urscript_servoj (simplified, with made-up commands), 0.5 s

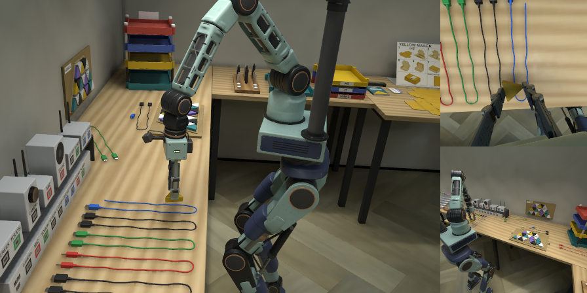R joints -46 38 8 109 -9 33 34, 322 369 93, 1 0 -100, 43 -90 0, 47. Torso joints 361. Base. Camera -25 1461 788, 17 -89 -43, -97 -22 7
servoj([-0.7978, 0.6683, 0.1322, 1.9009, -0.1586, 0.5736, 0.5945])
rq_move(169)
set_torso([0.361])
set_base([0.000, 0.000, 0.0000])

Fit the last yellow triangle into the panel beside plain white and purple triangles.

servoj([-0.5633, 0.5500, 0.1074, 2.1482, -0.1367, 0.4513, 0.4587])
rq_move(178)
set_base([0.000, 0.000, 0.0001])
